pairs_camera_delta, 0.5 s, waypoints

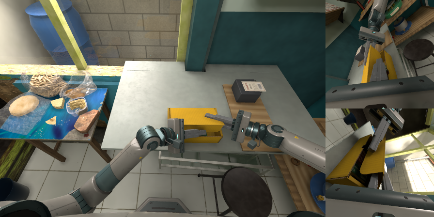R 209 42 705, -84 -24 49, -1 -89 -46, 11. L 172 103 661, 86 0 51, 1 100 -2, 0. Base. Head 2 53. Camera 703, 0 -60 -80

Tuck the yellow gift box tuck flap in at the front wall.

R: position x=+0 y=+15 z=+6 rotation rx=+9.1 ry=-0.7 rz=-0.3 grip=-11 | L: position x=-5 y=+14 z=-23 rotation rx=+0.6 ry=+0.1 rz=+0.1 | base forward=+0 left=+0 turn_left=+0.0 | head pan=+0.1 tilt=-0.1
